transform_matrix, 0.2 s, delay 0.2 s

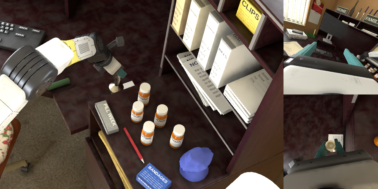R 400 -846 866, 12 -49 -86, -97 -24 0, 31. L 549 -82 1130, 62 -78 -8, -75 -62 22, 110. Camera -506 -354 2148, 49 -33 -81, -46 -89 8
right matrix: 0.211 -0.970 0.124 0.400 -0.836 -0.244 -0.492 -0.846 0.507 0.000 -0.862 0.866; gripper: 0.031
left matrix: 0.222 -0.750 0.623 0.549 0.076 -0.624 -0.778 -0.082 0.972 0.220 -0.082 1.130; gripper: 0.110

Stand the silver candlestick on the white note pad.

right matrix: 0.164 -0.982 0.099 0.386 -0.843 -0.191 -0.503 -0.884 0.513 -0.001 -0.858 0.846; gripper: 0.000
left matrix: 0.221 -0.750 0.624 0.549 0.077 -0.624 -0.778 -0.082 0.972 0.220 -0.080 1.130
